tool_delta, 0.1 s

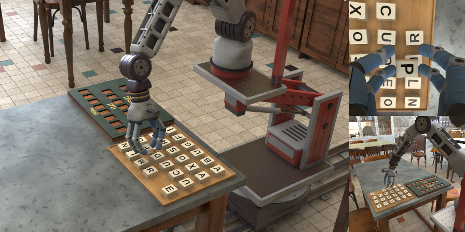R -46 859 1223, 18 94 -28, -80 -3 -61, 34, tips 18 -25 147, 18 25 146, -18 26 147, -18 -26 146. Base. Camera 936, 2 52 85, 100 -4 0

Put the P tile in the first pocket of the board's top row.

R447490481499498501500t500500500i500500500m500498500r500502500 B500500500
